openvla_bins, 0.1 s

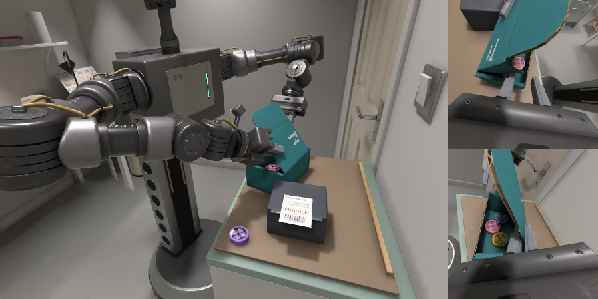R 141 3 633, 81 11 58, 58 -38 -72, 7. L 176 -55 763, -34 93 -12, -80 -22 56, 33. Base. Camera 431, -8 -89 -45

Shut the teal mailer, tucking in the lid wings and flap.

128 128 128 128 128 128 14 134 114 127 130 126 120 77 128 128 128
